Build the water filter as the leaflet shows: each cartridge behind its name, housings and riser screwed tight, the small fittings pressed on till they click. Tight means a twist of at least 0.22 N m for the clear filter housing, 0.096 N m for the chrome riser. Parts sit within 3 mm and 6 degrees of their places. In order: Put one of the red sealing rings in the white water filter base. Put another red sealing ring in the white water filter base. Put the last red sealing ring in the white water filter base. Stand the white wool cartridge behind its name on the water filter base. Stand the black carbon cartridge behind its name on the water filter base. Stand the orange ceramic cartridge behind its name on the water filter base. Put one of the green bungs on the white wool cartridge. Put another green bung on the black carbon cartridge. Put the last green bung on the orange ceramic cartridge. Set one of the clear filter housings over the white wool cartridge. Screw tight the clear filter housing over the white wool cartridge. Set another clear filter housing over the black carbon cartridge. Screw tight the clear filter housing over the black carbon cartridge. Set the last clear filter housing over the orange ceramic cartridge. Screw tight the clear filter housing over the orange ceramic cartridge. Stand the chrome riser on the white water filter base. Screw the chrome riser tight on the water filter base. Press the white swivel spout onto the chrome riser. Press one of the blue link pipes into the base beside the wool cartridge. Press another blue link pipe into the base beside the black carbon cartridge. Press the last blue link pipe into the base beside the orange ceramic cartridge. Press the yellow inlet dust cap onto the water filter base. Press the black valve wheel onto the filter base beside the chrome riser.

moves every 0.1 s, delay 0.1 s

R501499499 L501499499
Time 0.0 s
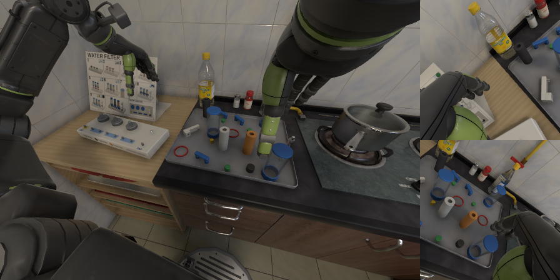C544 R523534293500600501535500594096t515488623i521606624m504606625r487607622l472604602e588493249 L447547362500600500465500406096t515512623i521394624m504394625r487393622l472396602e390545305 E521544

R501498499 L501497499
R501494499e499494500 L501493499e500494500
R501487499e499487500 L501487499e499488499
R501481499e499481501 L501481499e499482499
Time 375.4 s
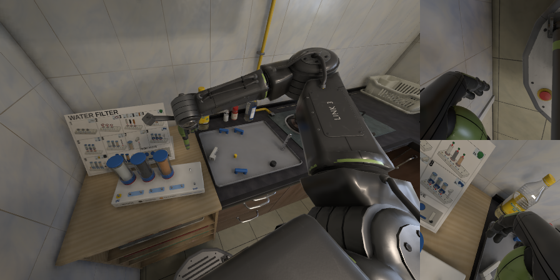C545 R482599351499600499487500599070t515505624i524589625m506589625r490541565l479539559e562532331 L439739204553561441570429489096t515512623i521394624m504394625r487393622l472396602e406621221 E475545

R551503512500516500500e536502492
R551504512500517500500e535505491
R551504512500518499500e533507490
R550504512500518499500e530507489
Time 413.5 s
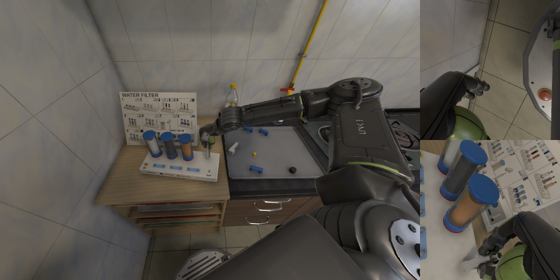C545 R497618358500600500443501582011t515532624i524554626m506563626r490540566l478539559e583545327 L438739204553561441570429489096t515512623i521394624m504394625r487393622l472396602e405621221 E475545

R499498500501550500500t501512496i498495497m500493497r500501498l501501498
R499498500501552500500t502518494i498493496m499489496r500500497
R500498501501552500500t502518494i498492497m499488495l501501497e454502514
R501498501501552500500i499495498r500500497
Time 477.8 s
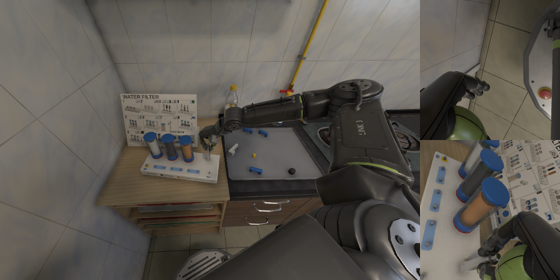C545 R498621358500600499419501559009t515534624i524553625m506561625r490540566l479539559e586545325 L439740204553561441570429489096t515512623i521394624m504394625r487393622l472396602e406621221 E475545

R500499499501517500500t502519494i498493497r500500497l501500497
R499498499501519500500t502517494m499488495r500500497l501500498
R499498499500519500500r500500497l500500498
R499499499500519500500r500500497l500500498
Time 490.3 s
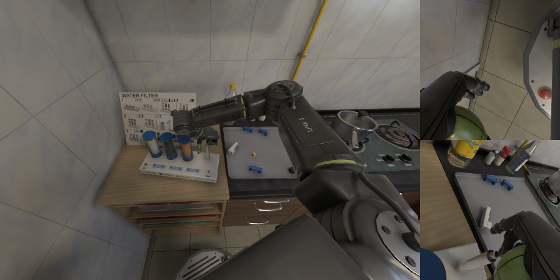C545 R497619359500600500578500562066t515493624i516604624m506544577r490541562l479539557e549550336 L439737205553561441570429489096t515512623i521394624m504394625r487393622l472396602e404620222 E475545

hold
Rr500500502l501500501
Rm500500499r500500502
hold
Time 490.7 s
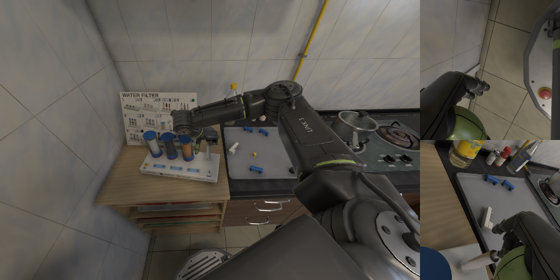C545 R497619359500600500578500563070t515488623i516603625m506543574r490541564l479539559e549550336 L439737204553561441570429489096t515512623i521394624m504394625r487393622l472396602e404620221 E475545

Rt500504501i500498501r500499501
R501499499500497500500t500517502i500488501r500499501
R502499499500492500500
R503499499500482500500t500513500i500490499e513492499
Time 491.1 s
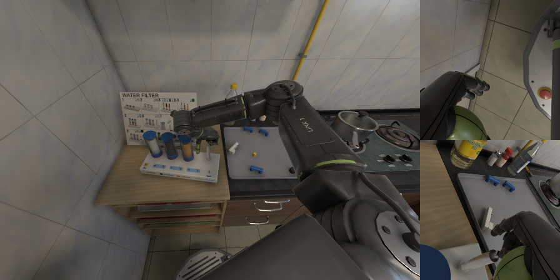C545 R498619359500600500574500567051t515502625i516592626m506543574r490540566l479539559e551550336 L439737204553561441570429489096t515512623i521394624m504394625r487393622l472396602e404620221 E475545

R502499498500472500500t500510499i500491499
R501499498500463500500t499511500i499489500
R501500498499457500500t500512500i500487500
R502500498499454500500t500511500i500488500e540494492
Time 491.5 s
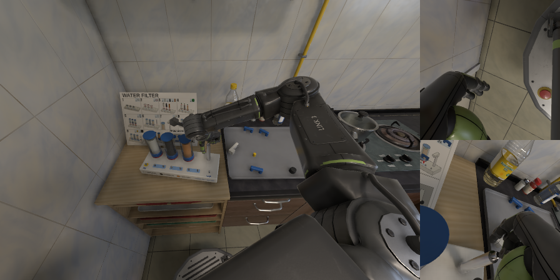C545 R498619358500600500532500595031t515515625i515579625m506543574r490540566l479539559e562547334 L439738204553561441570429489096t515512623i521394624m504394625r487393622l472396602e404620221 E475545

R502499498499454501500t500509500i500490500
R501499498499454501500t500507500i500496500e541497487
R501500498500453501500t500502500i500496500
R502499498500454501500i500498500
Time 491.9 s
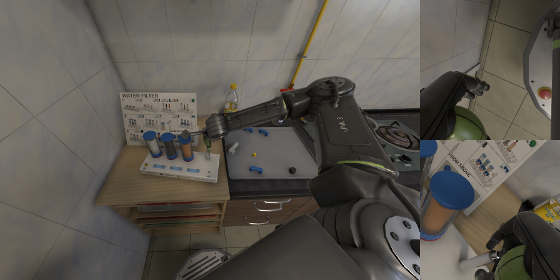C545 R498619358501600499472501596018t515524625i515570625m506543574r490540566l479539559e575546330 L439738204553561441570429489096t515512623i521394624m504394625r487393622l472396602e404620221 E475545

R502499498499457501500t501505499i501492499m500501500r500500499l500500499e524496488
R502499499499462501500t501514497i501485497m500500497r500500497l500500498
R501499500500468501500t501518495i502483495m500500497l501500497e511499494
R501499500500479501500t499496501i499505501m500500502r500500501l500500501
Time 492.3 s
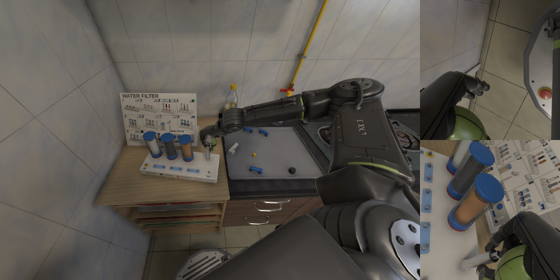C545 R498620357500600500419500559003t516535622i516562625m506543571r490540564l479539557e586545325 L439738204553561441570429489096t515512623i521394624m504394625r487393622l472396602e404620221 E475545

R501499498500491500500t499490502m500500502
R501499498500498500500t499489502i499508501m500500502
Rt500496501i500503500m500500501
R500499500i500500499
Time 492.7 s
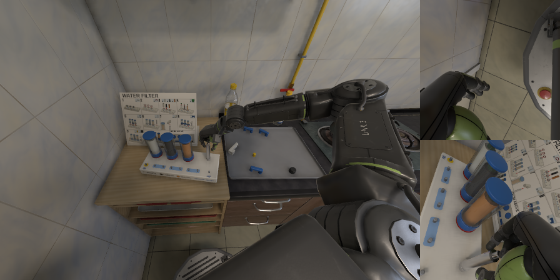C545 R498620357500600500414500552018t515524624i515570626m506543573r490540566l478539559e587545325 L438738205553561441570429489096t515512623i521394624m504394625r487393622l472396602e404620221 E475545

Rt500501500i500498500m500501501
hold
R499499499t500506500i500496500
R498499499i500494500
R498499499t500505500
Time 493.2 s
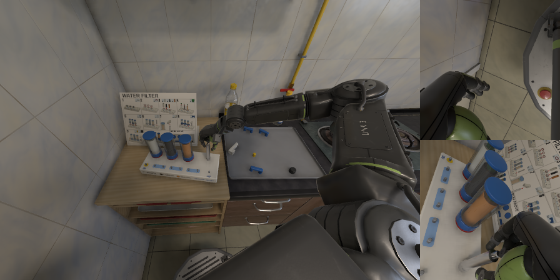C545 R498620358500600500415500552013t515528625i515567625m506544574r490540566l478539559e586545325 L438738204553561441570429489096t515512623i521394624m504394625r487393622l472396602e404620221 E475545

Rt500505500i500495500
Rt500505500i500494500
R500499499t500505500i501494500
Rt500504498i501495498
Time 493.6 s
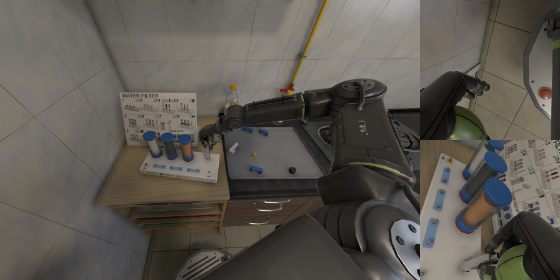C545 R498619358500600500415500552005t515533625i515562626m506544574r490540566l478539559e586545325 L438738204553561441570429489096t515512623i521394624m504394625r487393622l472396602e404620221 E475545

Rt501513495i502487495m500500498r500501498l501501498
R500499499500501500500t502517494i503484494m500500497r500500497
R500498499500503500500m500500497r500500497l501500497
R500498499500505500500t501512496i502488496m500500497r500500497l500500498
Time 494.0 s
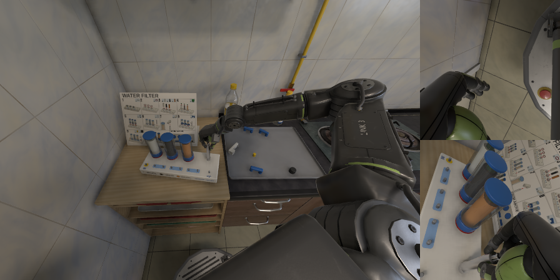C545 R498620358500600500416500554003t515534624i517560625m506544571r490540563l479540557e586545325 L438738204553561441570429489096t515512623i521394624m504394625r487393622l472396602e404620221 E475545

R500498499500508500500t501510497i500490497m500500497r500500497l500500498
R499498499500511500500m500500497r500500497l500500498
R499498499501511500500m500500497r500500497l500501498
R500499500501510500500m500500497l500501498
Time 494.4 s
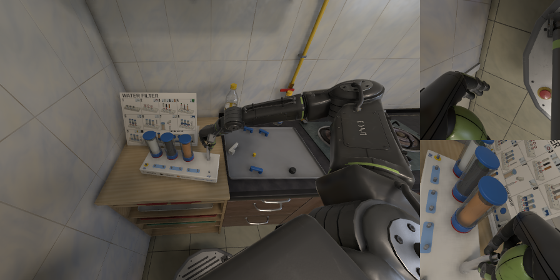C545 R497619358500600500424500565004t515534624i516560625m506544568r490540559l479540554e586546325 L439738205553561441570429489096t515512623i521394624m504394625r487393622l472396602e404620221 E475545

R501499500500508500500m500500497r500501498l500501498
R501498500500505500500
Rt502511497m500500497r500501498l500501498
Rt502514496i502487496
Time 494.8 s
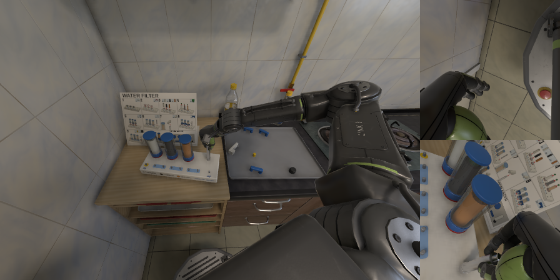C545 R498619358499600500429500571004t515534624i516560625m507545564r490541557l478541552e585546326 L439738205553561441570429489096t515512623i521394624m504394625r487393622l472396602e404620221 E475545

Rt503516495i503485495r499501499
Rt503518493i503483493r499502499
Rt505529487i505473486r500501500l500500501
Rt506540478i507463477
Rt507540477i508463476
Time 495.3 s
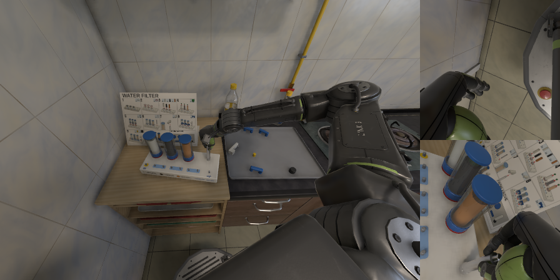C545 R497619357499600500429500570000t520545621i517553623m507544563r490543556l478542551e585546326 L439738205553561441570429489096t515512623i521394624m504394625r487393622l472396602e404620221 E475545

Rt501529482i507468479l501500500
R505499501500502499500
R505499501500504499500t493493505i499507503m500499511r500498510l501497508
R504499502500506500500t493494505i499507502
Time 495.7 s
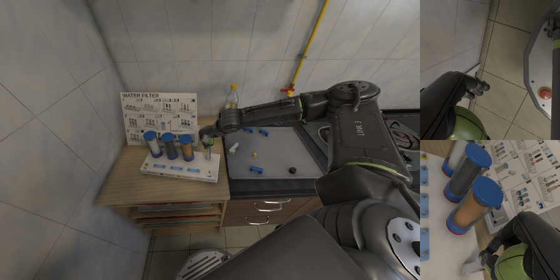C545 R497619357500600500431500572000t521546621i517554624m507544566r490541559l479540554e585546326 L439738205553561441570429489096t515512623i521394624m504394625r487393622l472396602e405620222 E475545

R504500502500509500500t494496504
R504501501500510499500t496506497i502489496r500500501l500500501
R504501501500511499500t498521488i505472487m500500498r500500497l500501498
R503501501501511500500t500534478i508461477m500500497l501500497
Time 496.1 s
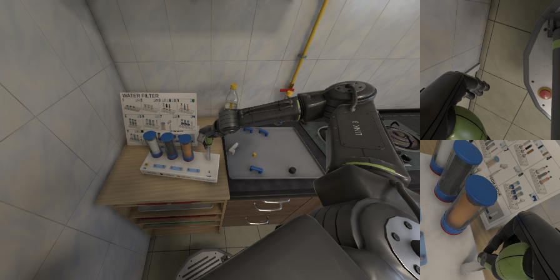C545 R497619358500600499440500580000t521546623i517557625m507543574r490540566l479539559e584547327 L439738205553561441570429489096t515512623i521394624m504394625r487393622l472396602e404620222 E475545

R504501501501509500500t500533478i508463476m500500497r500500497l501501497
R504500500500505499500m500500497r500500497
Rt491492504i499504501m499500504r500500503l500500503
Rt493502499i502490496m500500503r500500503l500499503
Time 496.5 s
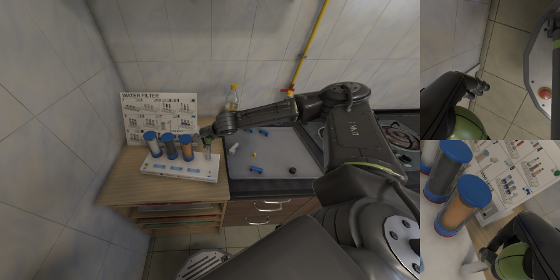C545 R497619358500600500448500586000t523549621i516555624m506543571r490540562l479540557e583547327 L439738205553561441570429489096t515512623i521394624m504394625r487393622l472396602e405620221 E475545

Rt496519489i505474487m500500499r500501500l499500500
Rt493495502i499502501m500500501r500500502l500500501
R501499499500500500500t495508497i502487495m500500501r500500501l501500500
Rt497523487i506472485m500500498r500500498l501500498
Rt500534477i509462475
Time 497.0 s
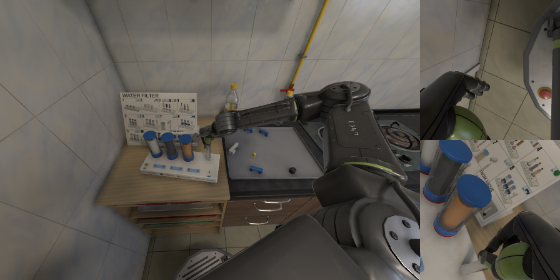C545 R497619358500600500449499586000t522549622i516556625m506543573r490541565l479539558e582547328 L439738204553561441570429489096t515512623i521394624m504394625r487393622l472396602e405620221 E475545

Rt499532478m500500497
R501499499500500500500t498529480i508464476m500500497r500500497l500500498
Rm500500497l500500498
Ri508465477m500500497r499500497l500501498
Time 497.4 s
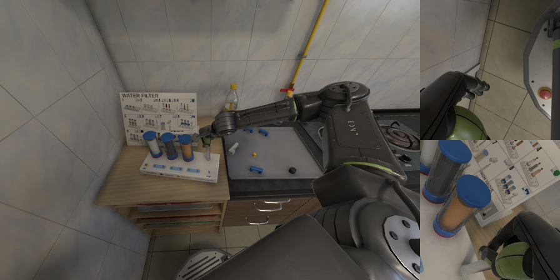C545 R496619358499600500449499586000t525554620i516554624m507544569r491541562l479539556e582547327 L439738204553561441570429489096t515512623i521394624m504394625r487393622l472396602e404620221 E475545

Rt497527480i507466478m500500497r499500497l500501498
Rt499525481i507468479
Rt496511491i503479489m500500501r500500501l501499501
Rt491480505i498506501m500498504r500500504l500500502
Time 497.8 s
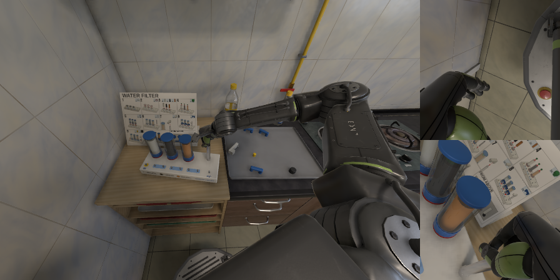C545 R496619358499600501449499586000t527560616i517550622m507544565r490540558l478540553e582547327 L439738204553561441570429489096t515512623i521394624m504394625r487393622l472396602e404620221 E475545

Rt489464508i495523505m500500507r500500507l500499505
Rt491465508i495525506m500500506
R502500500t491474505i496519504m500500502l501499504
Rm500500502r500500502
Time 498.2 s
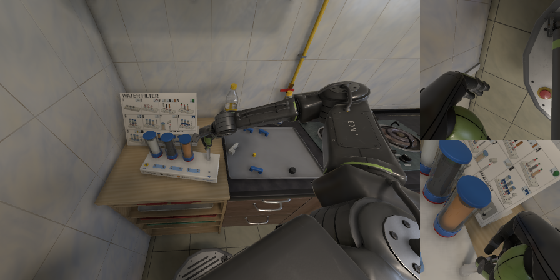C545 R497619358499600501449499586015t520526623i514569626m507543573r490540565l478539558e582547328 L438738205553561441570429489096t515512623i521394624m504394625r487393622l472396602e404620222 E475545

Rt497498500r500500501
R500499499t498500501
R503500499t499501501
R506500500
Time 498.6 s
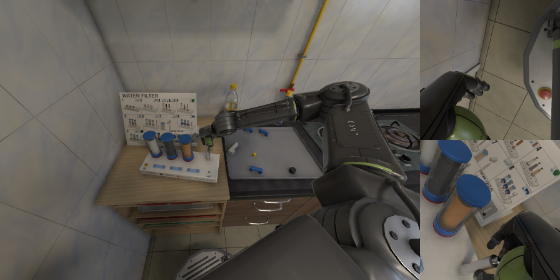C545 R497619358499600500449499586021t516522624i514572626m507543574r490540566l479539559e582547327 L439738204553561441570429489096t515512623i521394624m504394625r487393622l472396602e404620221 E475545

R505500500t499501500
Rt499501500
hold
hold
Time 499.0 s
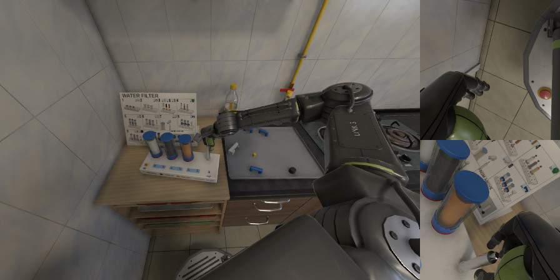C545 R498619358499600500449499586020t515523624i514572626m507543574r490540566l479539559e583548327 L438738204553561441570429489096t515512623i521394624m504394625r487393622l472396602e404620221 E475545

R500499498t500504500i500492500
hold
Rt500504500i500491500
Rt500503500i500492500
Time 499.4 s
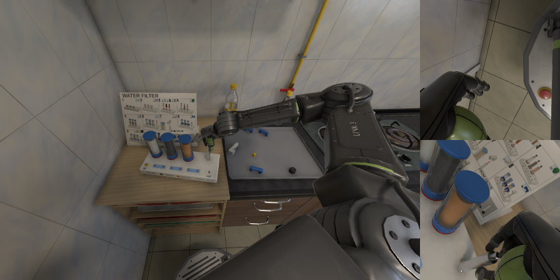C545 R498619358499600500449499586012t516527624i515565627m507543574r490540566l479539559e583548327 L438738204553561441570429489096t515512623i521394624m504394625r487393622l472396602e404620221 E475545

Rt499503500i499492500
Rt500504500i499497499
Rt500504500
Rt500504500i500497498
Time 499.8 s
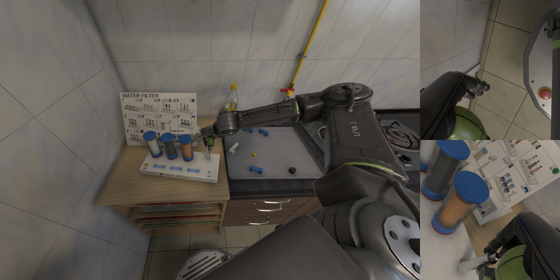C545 R498619358499600500449499586006t515531624i515561628m507543574r490540566l479539559e583548327 L439738204553561441570429489096t515512623i521394624m504394625r487393622l472396602e404620221 E475545

Rt500505499i501486497
Rt501515495i504475491m500500498r500500497l500501498
Rt503525490i506466485m500500497l501500497
Rt503528488i503465483m500500497r500500497l501500497
R503499500500501499500t503525490m500500497r500500497l501500497
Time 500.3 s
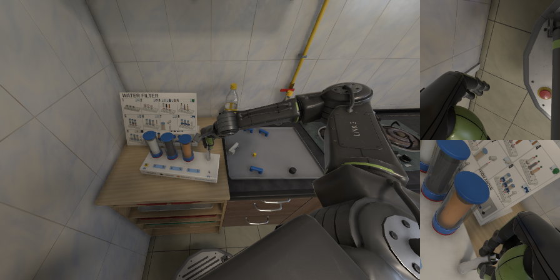C545 R498619358499600500448499586000t515534624i522552626m507543572r490540564l479539558e583548327 L439738204553561441570429489096t515512623i521394624m504394625r487393622l472396602e404620221 E475545

Rt503521491i503477487m500500497r500500497
Rt504521491m500500497r500500497l500500498
Rt504522490i504476486m500500497r500500497l500500498
Rm500500497l500501498
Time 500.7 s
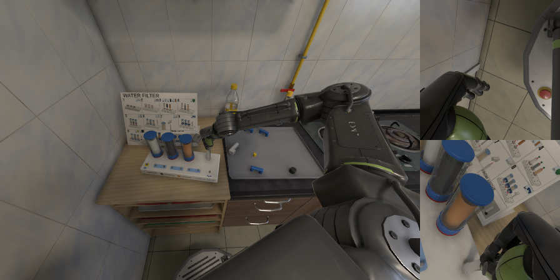C545 R497619357499600499448500586000t514537623i518545624m507543568r490540560l479539554e583548328 L439738205553561441570429489096t515512623i521394624m504394625r487393622l472396602e405620222 E475545

Rm500500497r500501498l500501498
Rr500501498
Rm500501498l500501499
Rr500501499
Rm500501499l500501499
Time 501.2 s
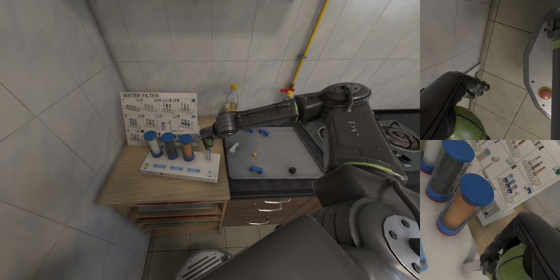C545 R497619357499600499448500586000t513538622i518545624m507544563r490542557l478541551e583548328 L439738205553561441570429489096t515512623i521394624m504394625r487393622l472396602e405620222 E475545

Rm500501499r499501499
Rr499501499
Rr500501499
hold
Rr500501500
R502499500500500500500
hold
Rt505524490i505475485
hold
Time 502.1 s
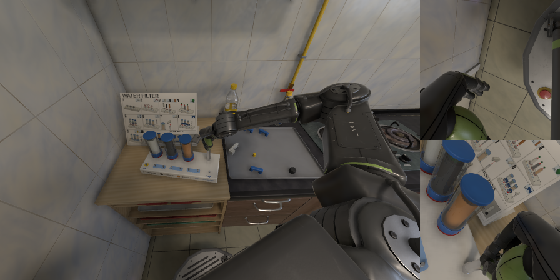C545 R497619357499600499448500586000t513538622i518545623m507545563r490543556l478541551e582548328 L439738205553561441570429489096t515512623i521394624m504394625r487393622l472396602e404620222 E475545

hold
R501499499500500500500t506525490
Ri505477486
Rt505524490
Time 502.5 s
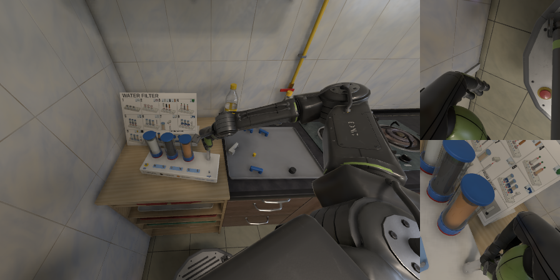C545 R496619356499600499448500586000t512538623i518544623m507545563r490543556l478541551e582548328 L439738205553561441570429489096t515512623i521394624m504394625r487393622l472396602e404620222 E475545

Rt506523489i506478486
R500499499t505523489
Rt505522489i506479486
Ri506480487
Rt506521489i507481487
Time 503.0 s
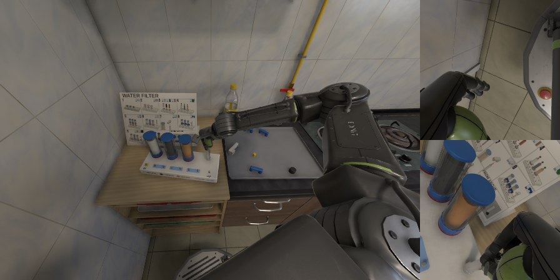C545 R496619356499600499448500586000t511538622i518544623m507545563r490543556l478541551e582548328 L439738205553561441570429489096t515512623i521394624m504394625r487393622l472396602e404620221 E475545

Rt505520490i507482488
Rt504512494i504490494m500499502r500499501l500500501
Rt503495499i502512502m500498507r500498504l501498505
Rt502482502i500528504m499500508r500498508
Rt501481503i500528504m499500508r500499505l501498506
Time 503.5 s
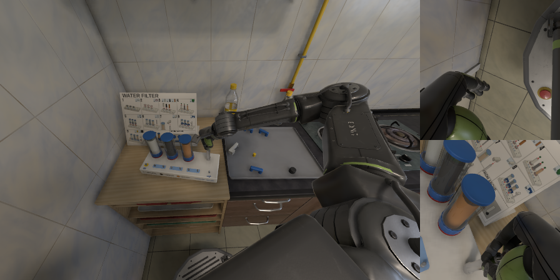C545 R496619356499600499448500586003t513532621i518557624m506543569r490541561l479540555e582548328 L438738205553561441570429489096t515512623i521394624m504394625r487393622l472396602e404620221 E475545

R501499499t500487502i499519502m500500505
Rt501496501i499505500r500500502l500500503
Rt501501501i499499500
Ri499497500m500500501r500500502
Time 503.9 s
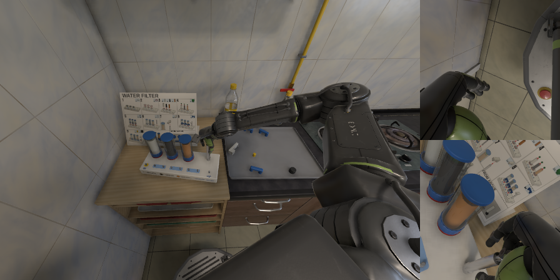C545 R496619356499600499448500586023t514521624i517573626m506543574r490541565l479539559e582548327 L438738205553561441570429489096t515512623i521394624m504394625r487393622l472396602e404620221 E475545

Rt501502501m500500501r500500502
Ri499498499
Rt500502500m500500502
Rt500502500
Ri500499500
Rm499501501
hold
Ri499500500
R501500500t501500500i499500500
R506499504501500499500
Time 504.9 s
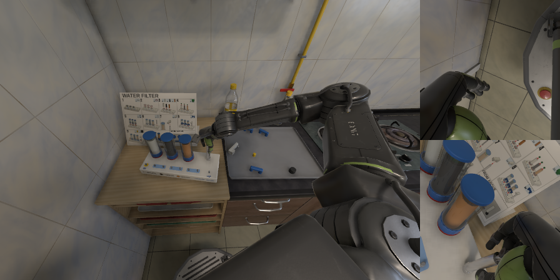C545 R496619357499600499448500586018t514524624i516570626m506543574r490541566l479539559e582548328 L438738205553561441570429489096t515512623i521394624m504394625r487393622l472396602e404620222 E475545

R512499508501501498500
R511499507m500501501
Rm501500500
R500498499501500500500
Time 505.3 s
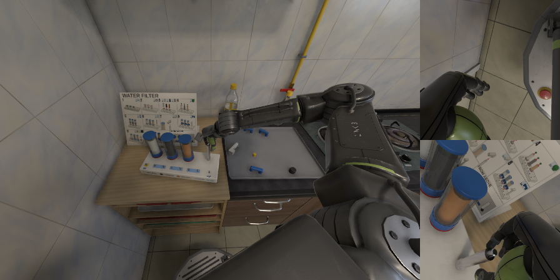C545 R500619359501600500449501586019t515524624i515570626m506544575r490541566l479539559e584548326 L438738204553561441570429489096t515512623i521394624m504394625r487393622l472396602e404620221 E475545

Rt500501500
R499499499
hold
Rt500497501i500504501m499500503
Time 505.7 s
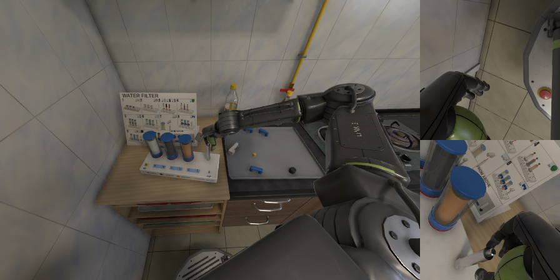C545 R500619359501600501449500586018t515524624i515570626m507544575r490541566l479539559e584548326 L439738205553561441570429489096t515512623i521394624m504394625r487393622l472396602e404620221 E475545

Rt499486502i502515502m499503519
Rt500474501i504526501m498523541
Rt500470498i504527498m498546544
Rt501478497i507519497m500550527
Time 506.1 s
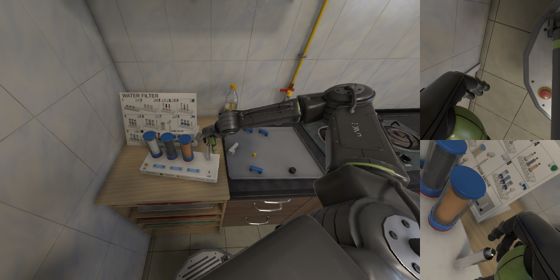C545 R500619359501600500449500586068t515499626i518597627m504566618r490541566l479539559e584548326 L438738204553561441570429489096t515512623i521394624m504394625r487393622l472396602e404620221 E475545

Rm502536507
Rt500496499m502521500
hold
Rt500501500i500499501m501500500
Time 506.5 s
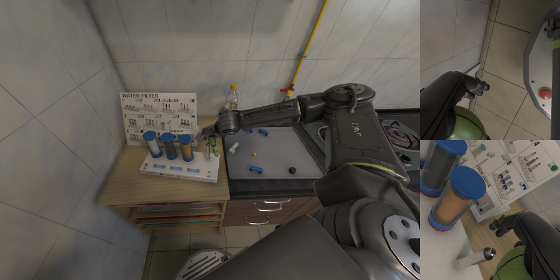C545 R500619359501600500449500586096t515488623i524606624m506606625r490541566l479539559e584548326 L438738204553561441570429489096t515512623i521394624m504394625r487393622l472396602e404620221 E475545

R499499498500497500500t500512501i500483501m500488500
R496499497499492501500t500514501i500484501m500488500
R496499497499487501500t500514501i500489500m500488500
R498499498500482500500t500512500i500489500m500488500
